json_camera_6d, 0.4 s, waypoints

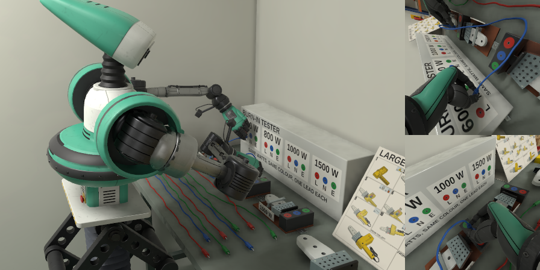R 188 129 1598, 34 43 84, 82 29 -48, 1, tips 14 35 124, 16 59 126, 7 44 68, -10 41 60, -22 40 55. L 166 5 1859, 49 57 66, -36 -56 75, 2, tips 13 -33 125, 16 -56 126, 6 -44 68, -10 -41 60, -22 -40 54. Base. Camera 1559, -2 -94 -34
{"right": {"position": [0.188, 0.129, 1.598], "rotation": [0.451, -0.857, 0.251, 0.824, 0.292, -0.485], "gripper": 0.001, "thumb": [0.014, 0.035, 0.124], "index": [0.016, 0.059, 0.126], "middle": [0.007, 0.044, 0.068], "ring": [-0.010, 0.041, 0.060], "little": [-0.022, 0.040, 0.055]}, "left": {"position": [0.166, 0.005, 1.859], "rotation": [-0.793, 0.606, 0.065, -0.364, -0.556, 0.747], "gripper": 0.002, "thumb": [0.013, -0.033, 0.125], "index": [0.016, -0.056, 0.126], "middle": [0.006, -0.044, 0.068], "ring": [-0.010, -0.041, 0.060], "little": [-0.022, -0.040, 0.054]}, "base": [0.000, 0.000, 0.000]}

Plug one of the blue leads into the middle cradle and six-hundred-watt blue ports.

{"right": {"position": [0.188, 0.129, 1.597], "rotation": [0.449, -0.858, 0.249, 0.825, 0.291, -0.485], "gripper": 0.000, "thumb": [0.014, 0.041, 0.123], "index": [0.017, 0.052, 0.124], "middle": [0.007, 0.044, 0.068], "ring": [-0.010, 0.042, 0.059], "little": [-0.021, 0.040, 0.055]}, "left": {"position": [0.166, 0.005, 1.858], "rotation": [-0.792, 0.607, 0.066, -0.364, -0.557, 0.747], "gripper": 0.000, "thumb": [0.015, -0.040, 0.123], "index": [0.017, -0.048, 0.123], "middle": [0.006, -0.044, 0.068], "ring": [-0.010, -0.041, 0.060], "little": [-0.022, -0.040, 0.055]}, "base": [0.000, 0.000, 0.000]}
